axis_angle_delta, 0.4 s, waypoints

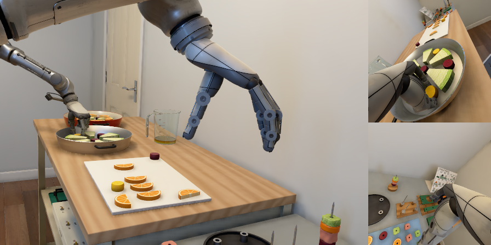R 502 -662 273, 0 0 -100, 71 -71 0, 104, tips 9 -10 133, 25 112 135, 7 113 135, -11 113 131. L 503 397 26, 0 0 -100, -51 86 0, 17, tips 15 -27 134, 16 -73 135, 7 -49 68, -11 -47 60. Base. Camera 187 -1065 385, 49 85 -19, 87 -49 7

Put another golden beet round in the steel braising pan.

right position: 0.0 0.0 0.0; rotation: 0.94 0.31 -0.15 0.1
left position: 0.0 0.0 0.1; rotation: 0.73 -0.67 0.15 0.2; gripper: 1.9; thumb: 0.0 0.2 0.0; index: 0.0 -0.1 0.1; middle: 0.0 0.1 0.1; ring: 0.0 0.0 0.0
base: 0.0 0.0 0.0
